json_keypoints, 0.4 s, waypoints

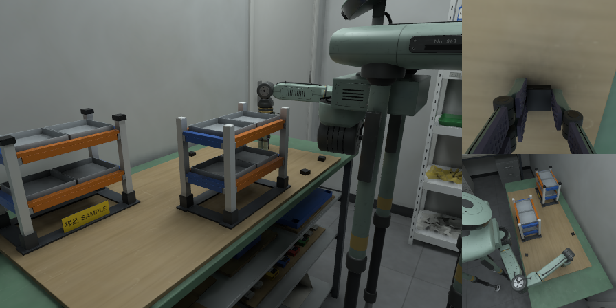R 641 -267 31, 0 0 -100, 6 -100 0, 26. Base. Camera -86 964 461, 57 -76 -31, -80 -59 -1
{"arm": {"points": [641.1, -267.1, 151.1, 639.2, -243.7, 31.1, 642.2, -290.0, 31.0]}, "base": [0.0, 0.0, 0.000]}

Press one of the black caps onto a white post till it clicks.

{"arm": {"points": [641.4, -266.2, 174.1, 639.8, -247.4, 54.1, 642.2, -284.3, 54.0]}, "base": [-0.1, 0.0, 0.000]}
